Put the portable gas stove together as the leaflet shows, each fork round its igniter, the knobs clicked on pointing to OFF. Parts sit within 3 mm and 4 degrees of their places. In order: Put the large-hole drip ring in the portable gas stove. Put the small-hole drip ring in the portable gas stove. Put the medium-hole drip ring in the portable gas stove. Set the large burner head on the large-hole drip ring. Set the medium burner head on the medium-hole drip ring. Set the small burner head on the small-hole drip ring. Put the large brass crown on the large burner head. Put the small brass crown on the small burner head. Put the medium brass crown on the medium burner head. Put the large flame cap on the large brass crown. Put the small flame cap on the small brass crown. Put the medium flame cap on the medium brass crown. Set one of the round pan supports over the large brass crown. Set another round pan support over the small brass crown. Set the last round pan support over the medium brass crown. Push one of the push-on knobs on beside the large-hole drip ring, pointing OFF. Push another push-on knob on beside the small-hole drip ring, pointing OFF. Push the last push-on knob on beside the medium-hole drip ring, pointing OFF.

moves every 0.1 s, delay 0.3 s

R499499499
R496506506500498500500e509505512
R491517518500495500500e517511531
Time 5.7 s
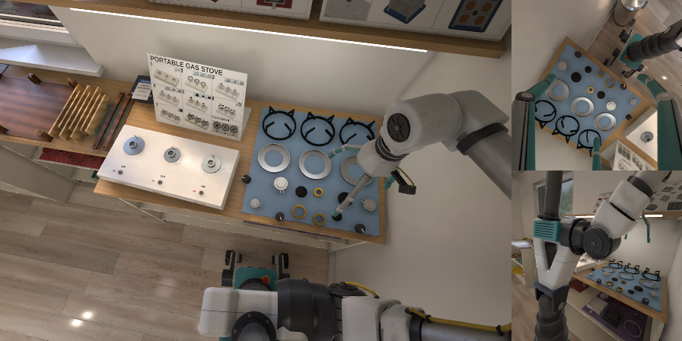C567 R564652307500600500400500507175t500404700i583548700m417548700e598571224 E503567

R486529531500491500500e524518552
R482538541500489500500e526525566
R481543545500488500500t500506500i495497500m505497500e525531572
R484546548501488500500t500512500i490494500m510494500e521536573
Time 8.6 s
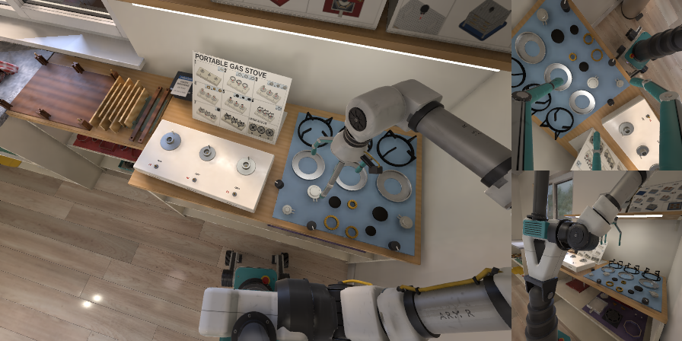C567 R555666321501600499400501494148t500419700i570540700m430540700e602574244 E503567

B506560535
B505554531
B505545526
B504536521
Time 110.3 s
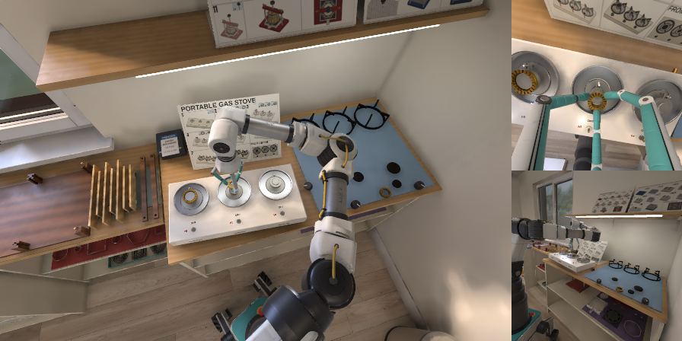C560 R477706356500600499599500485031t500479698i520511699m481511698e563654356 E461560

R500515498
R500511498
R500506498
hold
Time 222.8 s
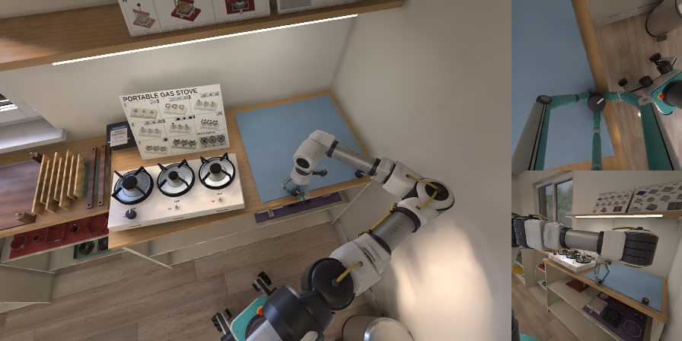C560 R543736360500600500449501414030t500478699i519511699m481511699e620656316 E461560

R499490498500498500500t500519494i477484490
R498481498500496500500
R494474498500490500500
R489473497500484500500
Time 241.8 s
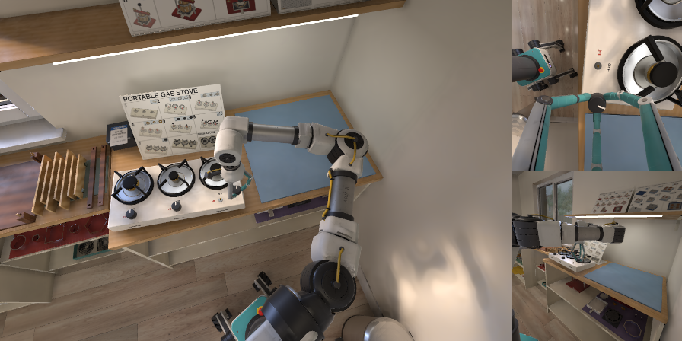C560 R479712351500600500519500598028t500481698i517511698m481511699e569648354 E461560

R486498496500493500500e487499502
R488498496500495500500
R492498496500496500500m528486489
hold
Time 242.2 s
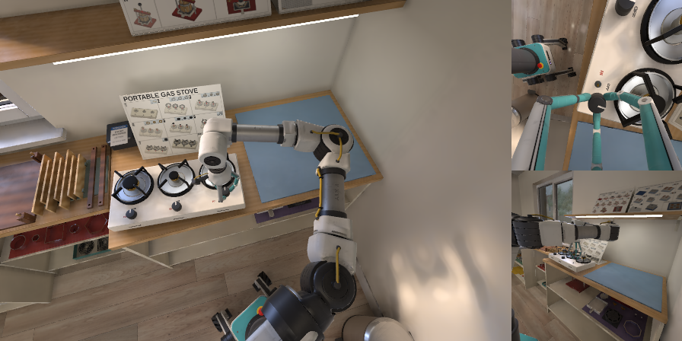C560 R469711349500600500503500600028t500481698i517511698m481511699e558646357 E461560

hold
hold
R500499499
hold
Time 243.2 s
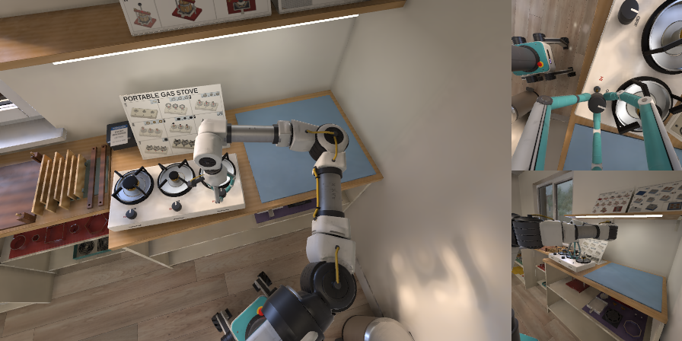C560 R466711348500600501499499600028t500481698i517511698m481511699e554645357 E461560

R499513498
R500511498
R500509499
R500508499
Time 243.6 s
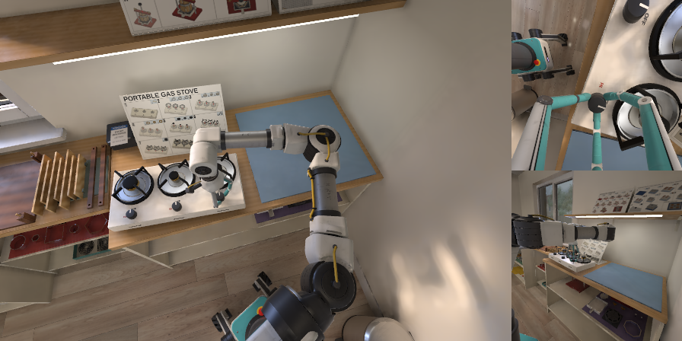C560 R464718347503600502497498600028t500481698i517511698m482511699e550648358 E461560

R500508499
R500510499
R500511499
hold
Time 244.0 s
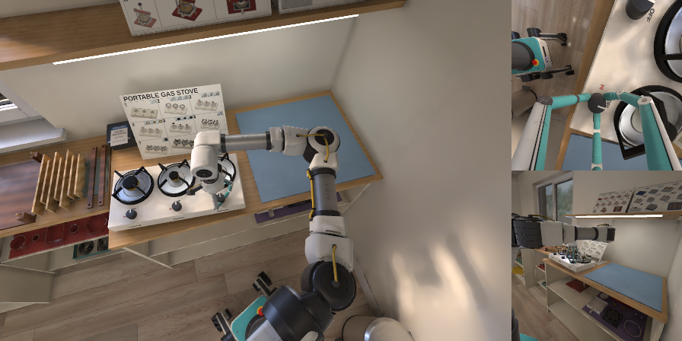C560 R464722347503600503497497600028t500481698i517511698m481511699e550649358 E461560

R500507499t500518494i477486491m525485490
R500504500
R500500500
R500495499
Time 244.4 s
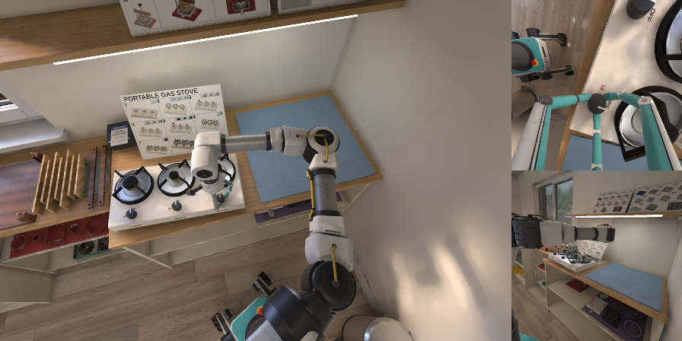C560 R463722348502600503497497600028t500481698i517511698m481511698e549650359 E461560

R500494499
R500494499
hold
hold
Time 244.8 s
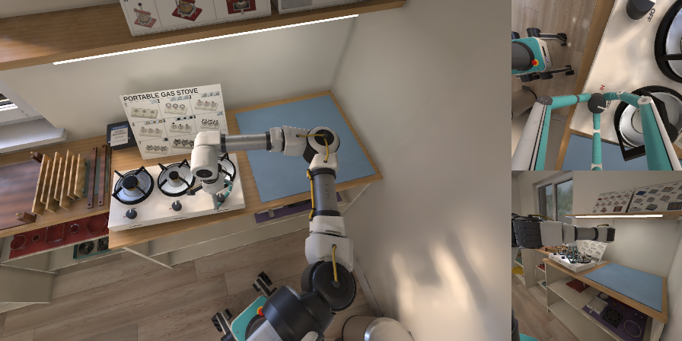C560 R464722347503600503497497600028t500481698i517510698m481511699e550649359 E461560

R500497499
R500499499t500514496i482490494m519490494
Rt500505499i494497498m507497498
R500499499t500499500i501500500m499500500
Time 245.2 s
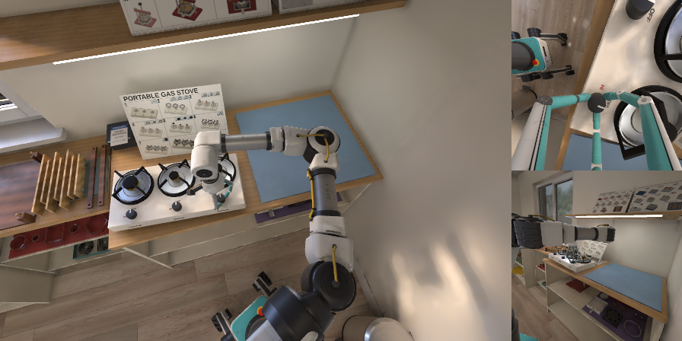C560 R464721347503600502497498600028t500480698i517510698m481510699e550649358 E461560

Rt500499500i501501500m499501500
Rt500499500i501501500m499501500
Rt500499500i502501500m498501500
Rt500497500i502502500m498501500
Ri502501500
Ri502501500m499501500
Rt500498500i502501500m499501500
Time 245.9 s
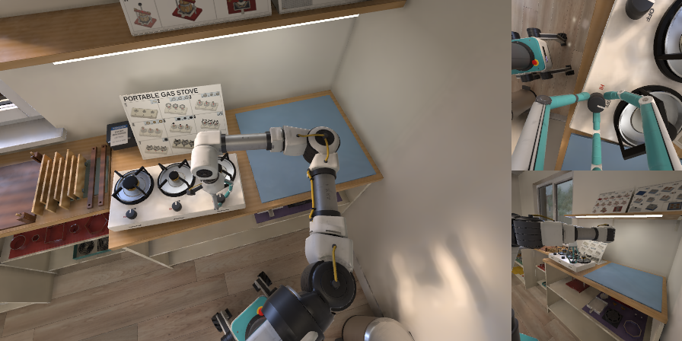C560 R464722347503600503497497600034t500477699i520511699m478512699e550649358 E461560

R500497498i502501500m499501500
R500488498t500498501i502501501m499501500
R500476498
R500459497t500499501e500481498
R500446495
R502438489499500501500
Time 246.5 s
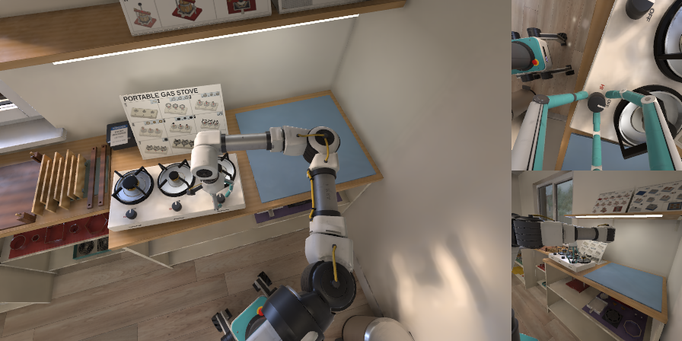C560 R464721347503600503497497600041t500473699i523513699m476513699e550649358 E461560

R505437483497500502500t500497500i502501500m498502500
R506442479t500492500i507504500m493504500
R506448478t500487500i512507500m488507500
R505461481t500484500i514508500m486508500
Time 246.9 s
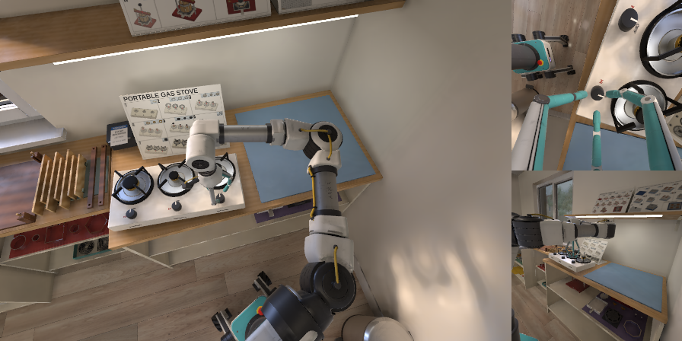C560 R464705346502600502497498600043t500472700i524514700m476514699e550642358 E461560

R503473486500500500500t500488500i511507500m489506500
R502486492i506504500
hold
R500497497m499501500
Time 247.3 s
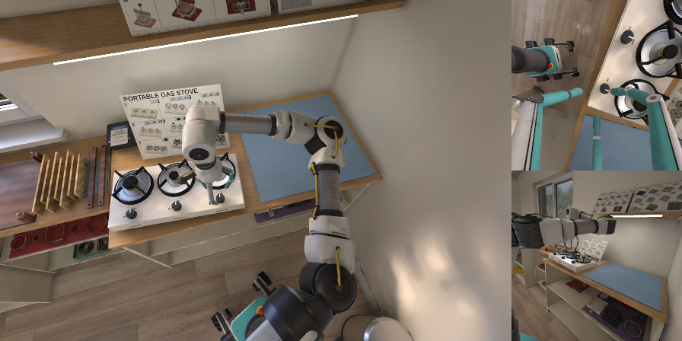C560 R466688339500600500497500600070t500458700i536520700m464521699e550636357 E461560

hold
hold
hold
R500499499
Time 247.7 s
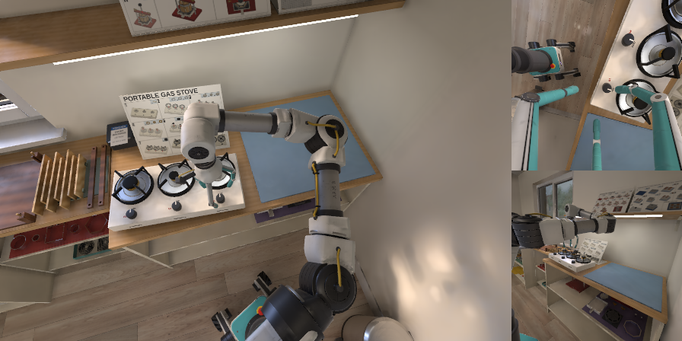C560 R466684338500600500497500600083t500452700i541524700m459524699e549634356 E461560

hold
hold
hold
hold
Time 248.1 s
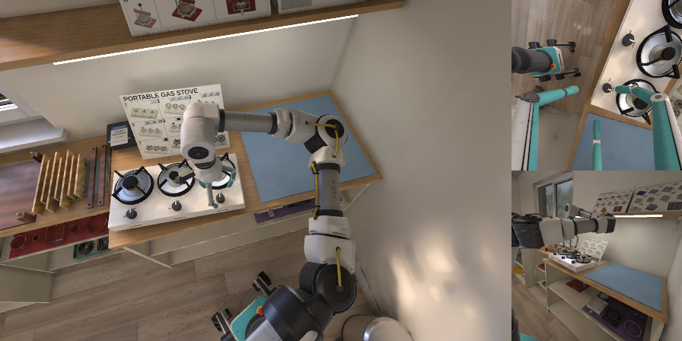C560 R466684337500600500497500600083t500452700i541524700m458524699e549634356 E461560

hold
hold
hold
hold
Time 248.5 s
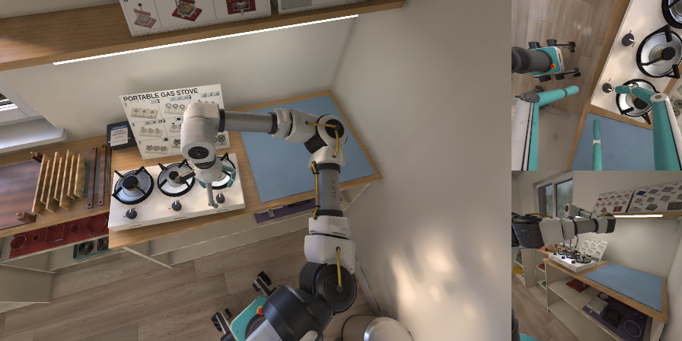C560 R466684338500600500497500600083t500452700i541524700m458524699e549634356 E461560

done
